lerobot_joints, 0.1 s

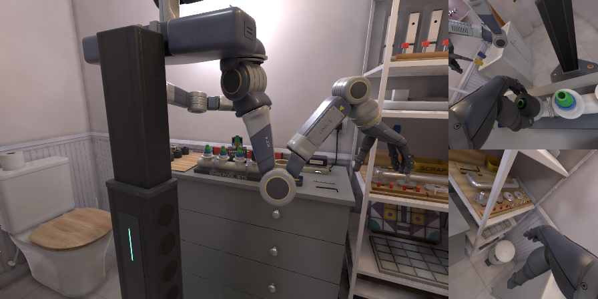R joints 103 29 -30 119 22 -105 1, 209 -566 188, 0 1 -100, 50 -87 -1, 96, tips 15 -12 123, 21 106 124, 4 106 125, -13 107 122, -28 104 102. L joints -15 77 -79 35 110 -95 -104, 444 -124 125, 0 0 -100, 89 45 0, 50, tips 15 -13 124, 24 -78 125, 6 -78 126, -10 -43 56, -22 -41 51. Torso joints 681. Base. Camera -524 -485 388, 85 47 -24, 48 -88 -1
{"right_j1.pos": 103.2, "right_j2.pos": 28.6, "right_j3.pos": -29.7, "right_j4.pos": 118.6, "right_j5.pos": 21.8, "right_j6.pos": -105.1, "right_j7.pos": 1.1, "right_grip.pos": 100, "right_thumb_x.pos": 15.0, "right_thumb_y.pos": -12.0, "right_thumb_z.pos": 123.1, "right_index_x.pos": 21.1, "right_index_y.pos": 105.6, "right_index_z.pos": 124.2, "right_middle_x.pos": 4.0, "right_middle_y.pos": 106.3, "right_middle_z.pos": 125.3, "right_ring_x.pos": -12.5, "right_ring_y.pos": 106.7, "right_ring_z.pos": 121.6, "right_little_x.pos": -28.1, "right_little_y.pos": 104.4, "right_little_z.pos": 102.2, "left_j1.pos": -14.7, "left_j2.pos": 77.1, "left_j3.pos": -79.0, "left_j4.pos": 34.9, "left_j5.pos": 109.6, "left_j6.pos": -94.7, "left_j7.pos": -104.3, "left_grip.pos": 52, "left_thumb_x.pos": 14.6, "left_thumb_y.pos": -13.4, "left_thumb_z.pos": 124.3, "left_index_x.pos": 23.9, "left_index_y.pos": -78.3, "left_index_z.pos": 125.4, "left_middle_x.pos": 6.5, "left_middle_y.pos": -78.4, "left_middle_z.pos": 125.9, "left_ring_x.pos": -10.1, "left_ring_y.pos": -42.7, "left_ring_z.pos": 56.1, "left_little_x.pos": -21.8, "left_little_y.pos": -41.3, "left_little_z.pos": 51.1, "t1.pos": 680.9, "forward.pos": 0.0, "left.pos": 0.0, "turn_left.pos": 0.0}

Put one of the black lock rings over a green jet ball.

{"right_j1.pos": 103.2, "right_j2.pos": 28.7, "right_j3.pos": -29.7, "right_j4.pos": 118.6, "right_j5.pos": 21.9, "right_j6.pos": -105.2, "right_j7.pos": 1.2, "right_grip.pos": 100, "right_thumb_x.pos": 14.9, "right_thumb_y.pos": -12.0, "right_thumb_z.pos": 123.1, "right_index_x.pos": 21.1, "right_index_y.pos": 105.6, "right_index_z.pos": 124.3, "right_middle_x.pos": 3.9, "right_middle_y.pos": 106.3, "right_middle_z.pos": 125.3, "right_ring_x.pos": -12.6, "right_ring_y.pos": 106.7, "right_ring_z.pos": 121.6, "right_little_x.pos": -28.2, "right_little_y.pos": 104.3, "right_little_z.pos": 102.2, "left_j1.pos": -13.1, "left_j2.pos": 77.4, "left_j3.pos": -80.8, "left_j4.pos": 37.1, "left_j5.pos": 111.6, "left_j6.pos": -92.3, "left_j7.pos": -101.3, "left_grip.pos": 60, "left_thumb_x.pos": 14.6, "left_thumb_y.pos": -10.0, "left_thumb_z.pos": 124.3, "left_index_x.pos": 23.9, "left_index_y.pos": -83.3, "left_index_z.pos": 125.4, "left_middle_x.pos": 6.5, "left_middle_y.pos": -84.4, "left_middle_z.pos": 125.9, "left_ring_x.pos": -10.1, "left_ring_y.pos": -42.7, "left_ring_z.pos": 59.1, "left_little_x.pos": -21.8, "left_little_y.pos": -41.3, "left_little_z.pos": 53.1, "t1.pos": 680.4, "forward.pos": -0.2, "left.pos": 0.2, "turn_left.pos": 0.0}
